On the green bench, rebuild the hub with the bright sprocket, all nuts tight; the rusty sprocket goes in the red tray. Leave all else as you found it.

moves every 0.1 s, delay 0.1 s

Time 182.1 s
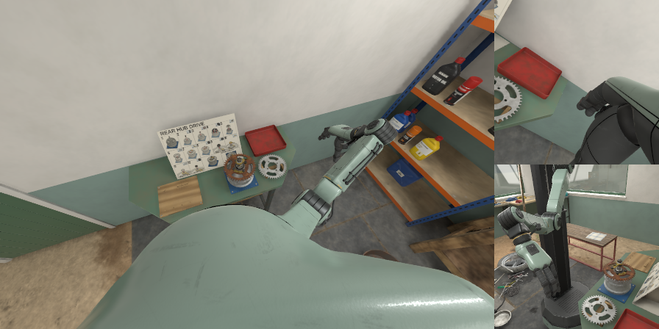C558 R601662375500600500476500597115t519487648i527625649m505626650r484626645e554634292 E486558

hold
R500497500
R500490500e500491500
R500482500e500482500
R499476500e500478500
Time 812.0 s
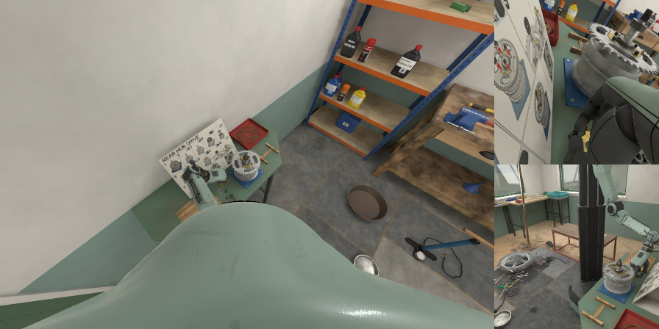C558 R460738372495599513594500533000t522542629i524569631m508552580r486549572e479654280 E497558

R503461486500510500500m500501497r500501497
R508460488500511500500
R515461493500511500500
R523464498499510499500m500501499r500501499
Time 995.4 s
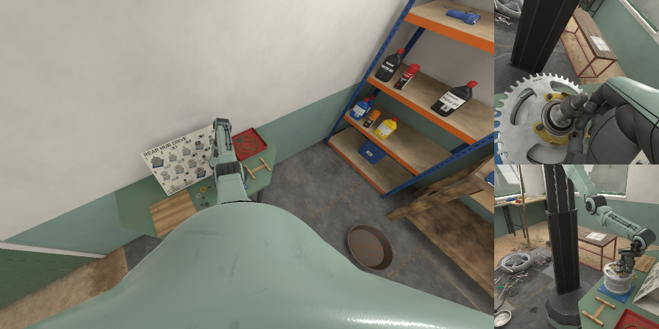C558 R469712374503600509467509406005t522539629i524573631m508552590r487548579e489630318 E497558

R501500500500502500500i501495500
R500500499500503500500t500499500i501495500
R500501499500507500500t500501498i500498498
R500501500500514500500t501504497i500497497m500500498r500500498
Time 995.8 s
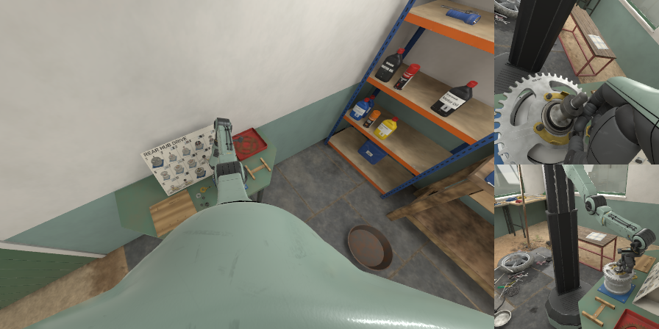C558 R469712374503600509463509407000t522541630i525568632m508552590r487548579e489631317 E497558

R500501502500527500500i500498498m500500496r500500497
R501500502500538500500t501506498i500496499r500500496
R501500502500543501500i501495498m500500496r500500497
R501501502500544501500t501506498i501494498m500500496r500500497
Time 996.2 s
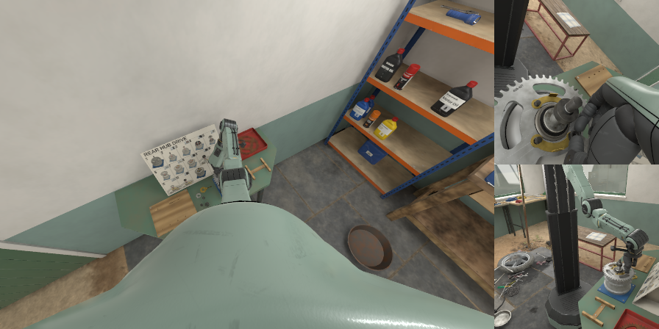C558 R469712375507600506426510433000t522542629i524569631m508552586r487548576e496639310 E497558

R502501502500545501500t501507497m500500496r500501497
R502501501501544500500i501493497m500500496r500501497
R502501501501531500500
Rt502508496i502492496m500501497r500501497
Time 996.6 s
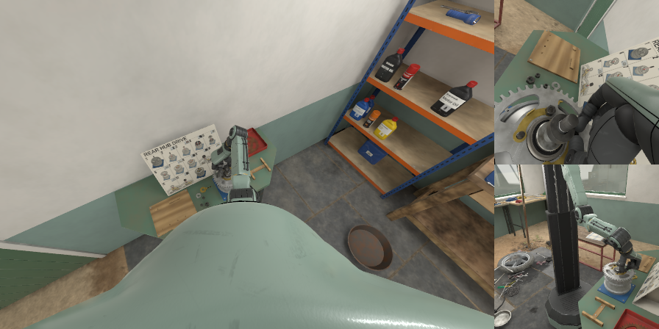C558 R470712375509600501401509491000t522542629i524569631m508553581r487549572e500650296 E497558

R501501500500503500500
Rt502509495i502491495m500501497r500501498
Rr499501498
Rt501508496i501492496
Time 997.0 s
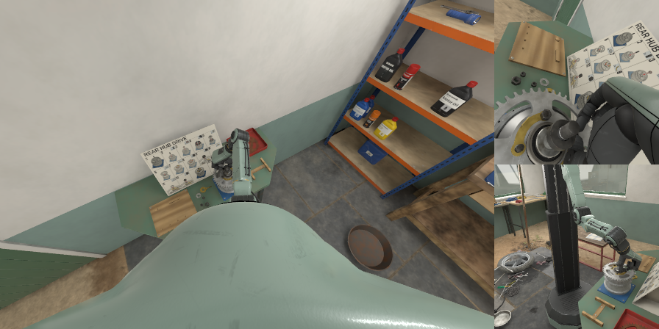C558 R470712375509600500400509498000t522542629i525569631m509554577r487551569e500650295 E497558

R500500499t500504498i500496498m500500501r500500499
R500499499500499500500t500499500i501500500r501499501
R500498499500486500500i500501500
R499497499500468500500
R498497499500458500500t500498500i499502500
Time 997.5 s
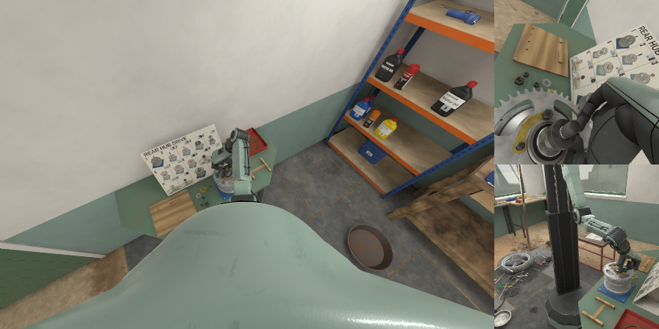C558 R470712375509600502402509482001t522541629i525570631m508554578r487550569e499646301 E497558

R498499499500456500500t500497500i499504500m500499505r500499505
R498500498500457500500t500498500m500500507r500499507
R499501498500458500500m499500507r500499507
R500502498500458500500m499499506r500499505
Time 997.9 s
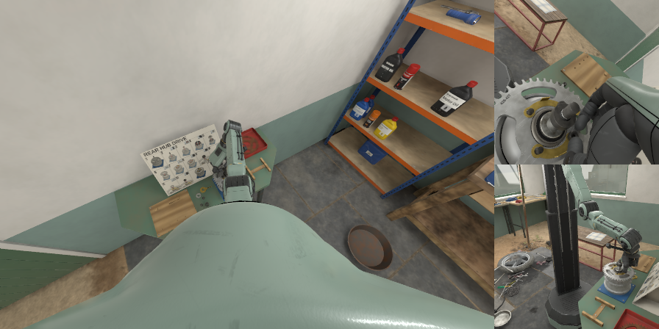C558 R469712374505600507433509426005t522539629i524573631m508553583r487549575e493635314 E497558

R500501498499466499500m500499505r500500504
R500500499499483499500m500500502
R500500500m500500502
Rm500500501
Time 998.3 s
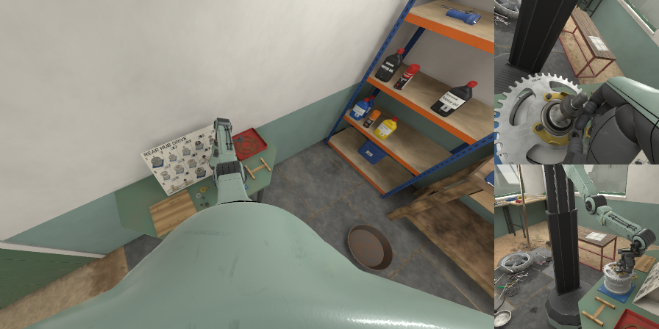C558 R469712374502600508467509406005t522539629i524574631m508552588r487549579e489630318 E497558

R500500500500500500500
R500500500
hold
Rt500503500i500496500
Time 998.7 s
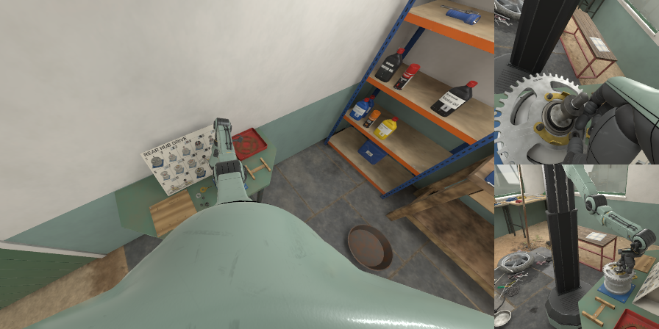C558 R469712374502600508467509406005t522539629i524574631m508552589r487549580e489630319 E497558

R500500500500501500500t500505500i500494500
hold
R500500500500502500500t500499500i501494500
R500501500500505500500t500500499i500498499
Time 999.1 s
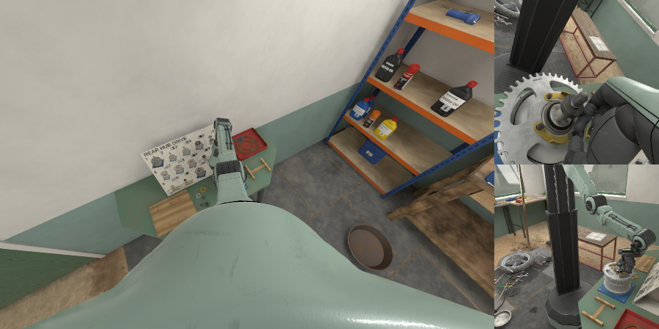C558 R469712374502600508466509406000t522541629i524569632m508552589r487549580e489630319 E497558

R500501500500510500500t501503497i501496497m500500498r500500498
R500500501500519500500t501504498m500500497r500500496
R500500502500532500500t501505498i501496498m500500496
R502500502501541500500t501506498i501495498m500500496r500500497
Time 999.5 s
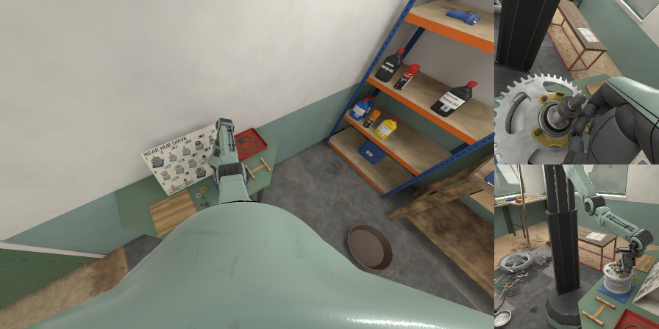C558 R469712374505600507445509417000t522541628i525568631m508552587r487549577e493635315 E497558

R502501502501543500500m500500496r499500497
R502501502500544500500t501507497i501494497m500500496r499500497
R502501502500544501500
R502501501500540501500t501508497i501492496m500501497r500501497
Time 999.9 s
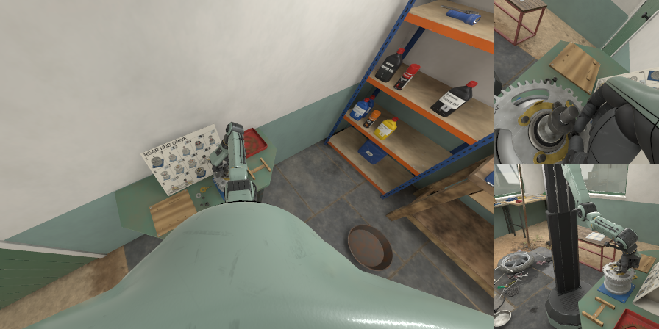C558 R470712375509600503406509468000t522541629i525568631m508552582r486549573e499646301 E497558

R502501500501524500500
Rt501509496i501491495m500501497r500501497
hold
Ri502490495m500500497r500501498
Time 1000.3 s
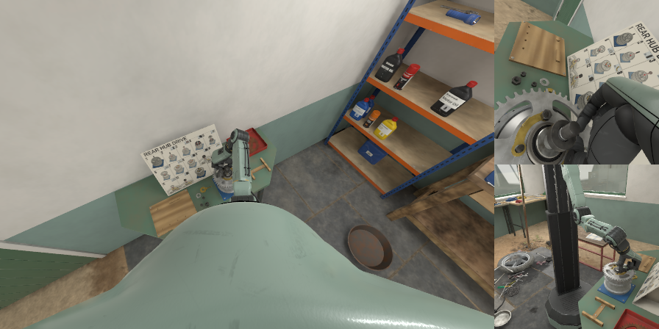C558 R470712375509600501400509497000t522542629i524569631m508554579r486550570e500650295 E497558

R500501500t501507497i501493497m500500499
R500499500t500502499i500498499m500500501r500500501
R500498500500495500500t500499500i500501500
R499498499500479500500
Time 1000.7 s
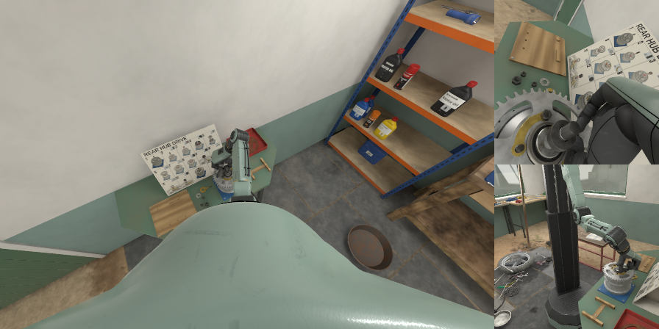C558 R470712375509600501401509494001t522541629i524569632m508554578r486551570e500650296 E497558

R499498499500464500500t500498500i500501500
R499498499500457500500t500498500i500503500m500500501r500499501
R499499498499456500500t500497500i499505500m500499505r500499504
R499501498499457500500t500499500m500499506r500499506
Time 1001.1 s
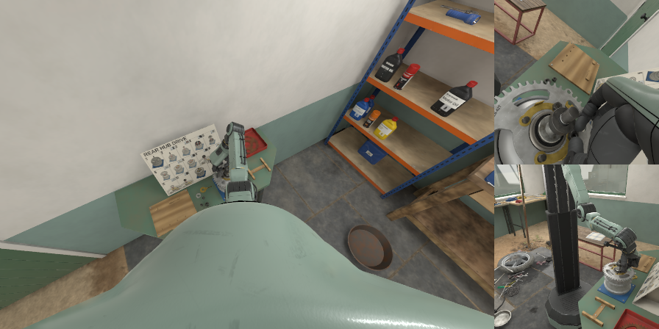C558 R469711374506600506421509439005t522539629i524572631m508553580r486550571e496640309 E497558

R499502498500458499500i500502499m500500507r500499506
R499502498500459499500i500500499m500500506r500499505
R500501498499472500500m500500503
R500500499500489500500m500500502r500500502
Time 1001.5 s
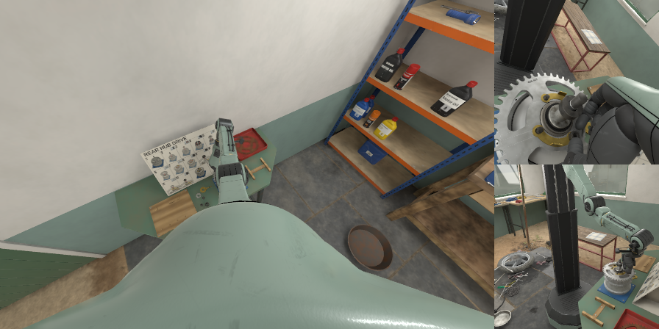C558 R469712374502600508466509406006t522539629i524574631m508553588r486548578e489630318 E497558

R500500500500498499500m500500502
hold
hold
R500500500500501500500t500501500i500499500
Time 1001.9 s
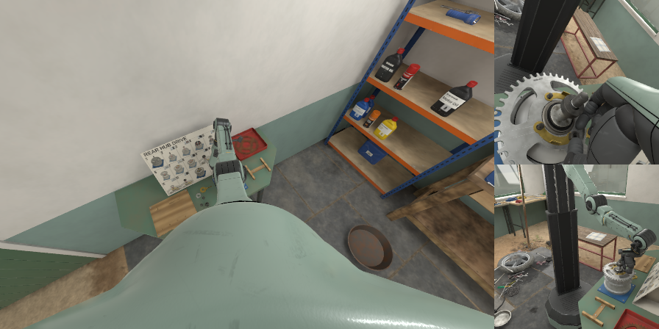C558 R469712374503600508468509406006t522539629i524574631m508552590r486549579e488630319 E497558

R500500500500502500500t501505500i501495500
R501500500500502500500
R501500500500503500500t500499500i500495500
R500500500500507500500t500498499i500495500
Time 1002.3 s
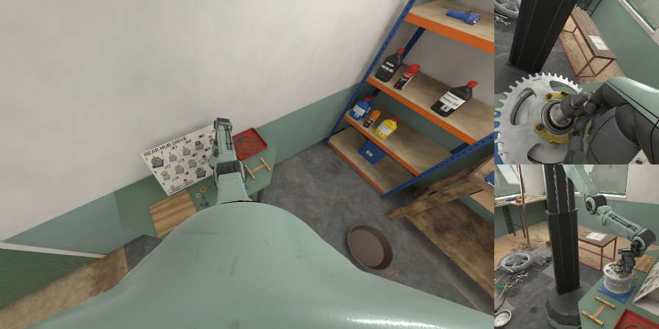C558 R469712374503600508464509407001t522541629i524569631m508552590r486549579e489630318 E497558

R500500500500514500500t500501499i500499499
R500500502501527500500t501505498i501497498m500500497r500500498
R500501503501538500500m500499496r500500496
R501500502500543501500t501506498i501495498
